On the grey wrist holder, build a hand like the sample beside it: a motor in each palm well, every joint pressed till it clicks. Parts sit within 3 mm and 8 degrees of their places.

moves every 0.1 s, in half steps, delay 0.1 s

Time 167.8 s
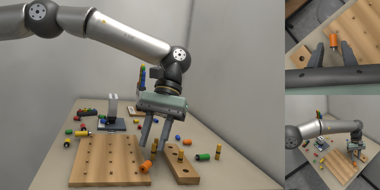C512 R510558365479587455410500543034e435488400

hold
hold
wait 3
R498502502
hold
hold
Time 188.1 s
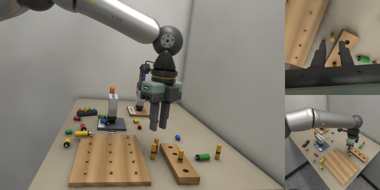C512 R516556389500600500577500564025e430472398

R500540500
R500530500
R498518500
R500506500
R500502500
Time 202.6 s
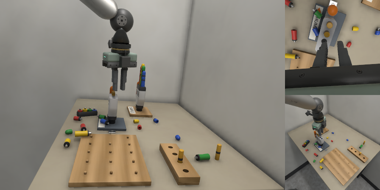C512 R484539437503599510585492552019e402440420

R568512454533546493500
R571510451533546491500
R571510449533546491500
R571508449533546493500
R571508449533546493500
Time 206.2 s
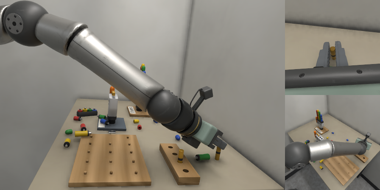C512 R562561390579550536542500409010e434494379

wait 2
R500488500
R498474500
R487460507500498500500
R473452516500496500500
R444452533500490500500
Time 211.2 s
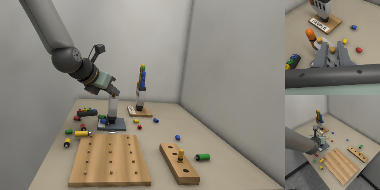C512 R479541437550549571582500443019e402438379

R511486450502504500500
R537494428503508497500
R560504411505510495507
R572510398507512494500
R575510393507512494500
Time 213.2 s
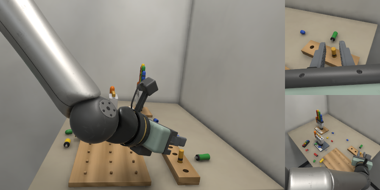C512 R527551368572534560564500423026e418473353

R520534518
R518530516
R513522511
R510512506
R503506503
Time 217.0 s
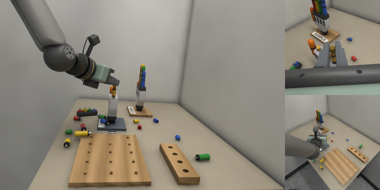C512 R480531433554535577582500443010e399437374

hold
R500506500
R500512500502500498500
R502516500
R502518498
R500524500
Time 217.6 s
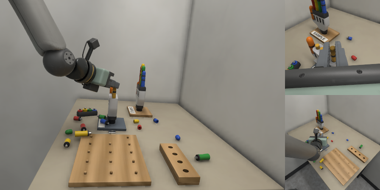C512 R480534433554533577582500443010e401439373

R500536500
R500542500
R502544500
R502538500
R500530500
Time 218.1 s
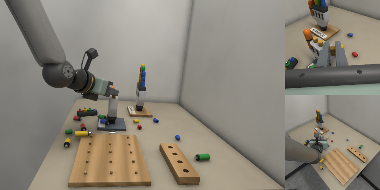C512 R480541433554532578582499443010e405444371

R500522500
hold
hold
R502510502
R502502502495500505510
R502500502497500503509
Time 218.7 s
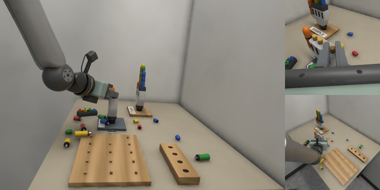C512 R480542433554532578582499443010e407445371

hold
hold
hold
hold
R494494493
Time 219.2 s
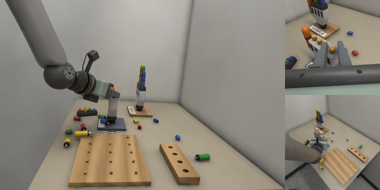C512 R481542433554534577582499443019e406444371

R488486484
R480480476498502502500
R472478477497502505500
R466488502490506510500
R464504531482510518525
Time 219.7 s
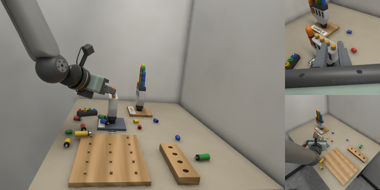C512 R476538428554535576582500442019e400439371

R458520561474514528500
R455530574469516534500
R453536576465518536500
R452538570465518536500
R450538562464518539500
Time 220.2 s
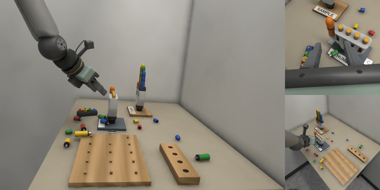C512 R463545446548570553571505429044e390428393

R452540552462520539500
R455538539463520537500e532520524
R458536532467518534500e539528526
R468538523477512526500e538528531
R480538519487506513500e530524532
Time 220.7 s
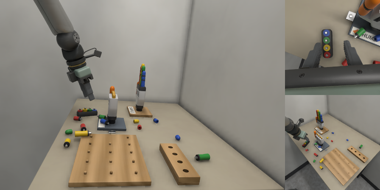C512 R451555458526595519556501417044e398433401

R492530510493502506500e519516522
R500520502
hold
R500502500
hold
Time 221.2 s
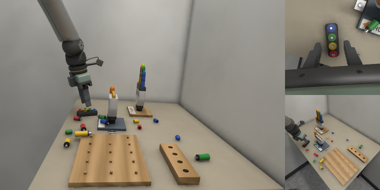C512 R449561460522597514554500416044e401436404

hold
R502516502
R505534505
R507540505
R505538503
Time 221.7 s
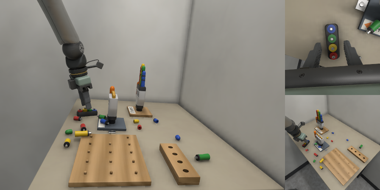C512 R450566461522597514555500416044e404439407

R505528503
R503516503
R502506500
R500502500
hold
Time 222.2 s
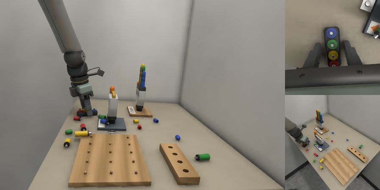C512 R451571461522597514555500416044e406441410

R500500500500500500460
R500500500500500500460
R500500500500500500471
hold
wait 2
R500488500
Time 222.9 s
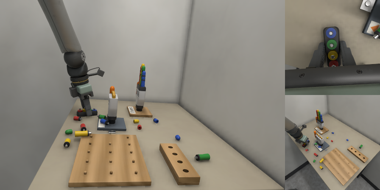C512 R451571461522597514555500416029e406441410

R498472498
R497454495500504500500
R498438492500508500500
R503426487500522500500
R512418481500536500500
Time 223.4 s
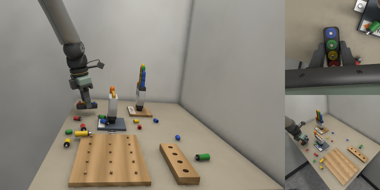C512 R451559460523596513550500413029e399434404

R520416477500548500500
R525418474500558500500
R527424474500562500500
R528430471500562500500
R528440471500562500500
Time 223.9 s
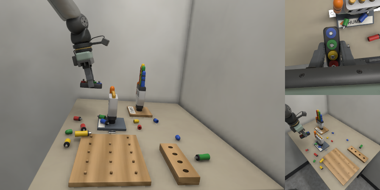C512 R456539454526596502506500400029e388427403

R529448473500562500500
R531462475500562500500
R534474476500562500500
R536488476500564500500
R536498478500564500500
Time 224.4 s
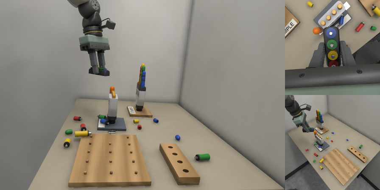C512 R465526446522597486443501418029e388428407

R536512478500564500500
R536520478500562500500
R537526482500560500500
R535530484500556500500e551540507
R526534488500542500500e545536498
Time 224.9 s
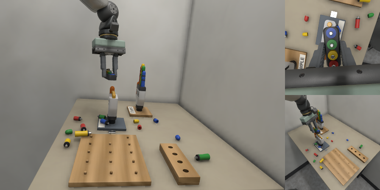C512 R475530440509597476406501465029e401437411

R516536490500526500500e536528494
R507530496500514500500e525518492
R502522500e515510493
R500510500
hold
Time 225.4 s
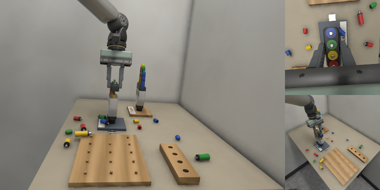C512 R478538438505597475401500483029e407442410

hold
hold
R500508500
R500516500
R500518500
R500514500
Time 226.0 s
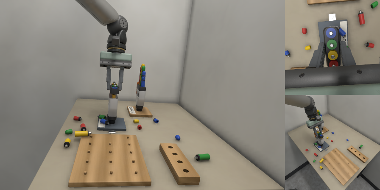C512 R479540438505597475402500483029e408442410

R500520500
R500528500
R502530500
R502534500
R502538500
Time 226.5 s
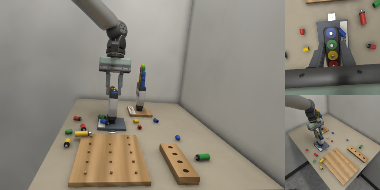C512 R478544438505597474402500483029e409444410

hold
hold
R502518500
R502500500
R502496500
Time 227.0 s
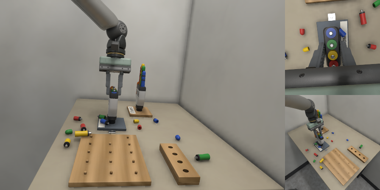C512 R478544438505597474402500483029e409444410

hold
hold
R502496500500500500510
R502496500500500500508
hold
hold
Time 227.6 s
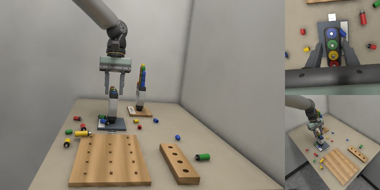C512 R479543438505597474402501483037e409443410

hold
hold
R499488504
R499474506
R497460507
R492454502502498502500
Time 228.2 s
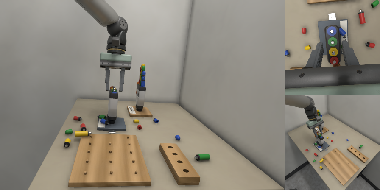C512 R478539439505597475402500483037e408442410

R482472482506496501500
R470500457509492502494
R457536438515488505500e479478433
R446564430520486506500e485486415
R431584431521486510500e493498413
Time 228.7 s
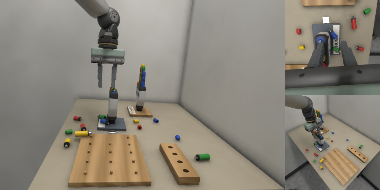C512 R471538430505599485403502475031e401435401

R436586459522486507500e503510420
R449572481515488505500e513518438
R467560491509492504500
R485544497
R496526499
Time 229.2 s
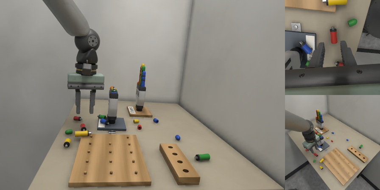C512 R457560421500600499406500465031e403439383

R500512502
hold
hold
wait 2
R500516498
R500534498
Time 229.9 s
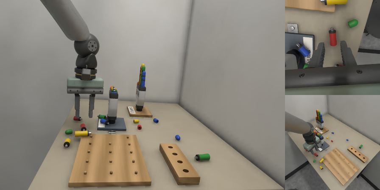C512 R457561421500600499406500465031e404440383

R502542500
R500538500
R500528500
R500518500
hold
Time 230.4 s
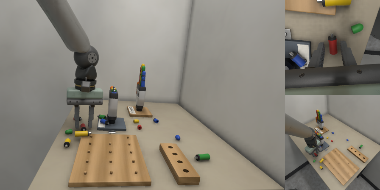C512 R457571421500600499406500465031e410444384

hold
R500500500502500500469
hold
R500500500500500500500
hold
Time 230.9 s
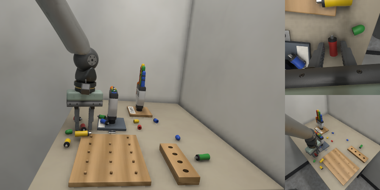C512 R457572421500600500406500465031e410445384

hold
hold
hold
hold
R500488500
R500472500
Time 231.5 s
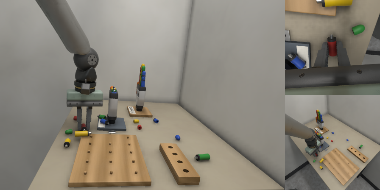C512 R457571421500600500406500465016e410445384

R500456500
R500444502498500498500
R505434505489498494500
R511432512477496489500
R518440518463492480500
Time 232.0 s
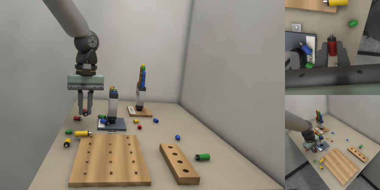C512 R458555422505599491407502464016e401436389

R523448521451490474500
R528452525446490471500
R530456526446490469500
R529458528446490467500e508518580
R529458530444488467500
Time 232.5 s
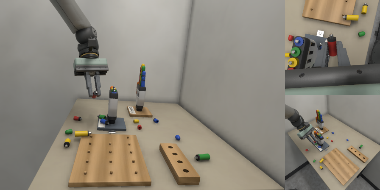C512 R466541429534579448412507453016e398434412

R529460528444488467500
R528460533446490467500
R528462533446490469500
R528466535446488469500
R526468533446488469500
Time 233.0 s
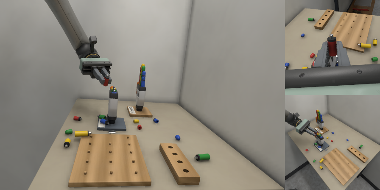C512 R473530438558530424420504441016e402446434

R522474534451490474500
R519494531467494483500
R515512523484498491500
R509520512
R503520503
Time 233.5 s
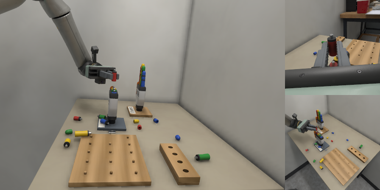C512 R478529445564501423423500436016e404457446

hold
hold
hold
R500508500
R500514500
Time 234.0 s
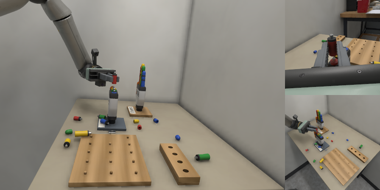C512 R478531445564501423423500436016e405459447

R500514500500500498500
R500512500
R500516500
R500522500
R502526500
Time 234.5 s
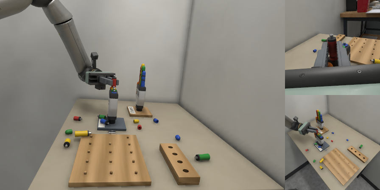C512 R478535445564500423423500436016e407462448

R502526500
R502528500
hold
hold
hold
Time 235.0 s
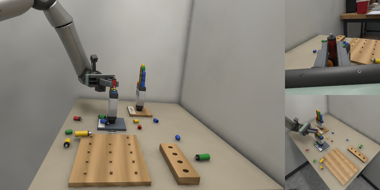C512 R478535445563497423423501436016e407464449

R502510500
R502498500
R502496500
hold
hold
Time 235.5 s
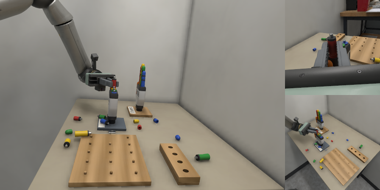C512 R478535445564501423423500436016e407462448

R502496500500500500510
R502496500500500500508
hold
hold
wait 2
R495490507
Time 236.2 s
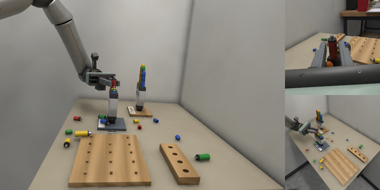C512 R478535445564501423423500436024e407462448

R489480513
R483474516499496504500
R483472516498490509500
R487484505496478519500
R492502492494468530506
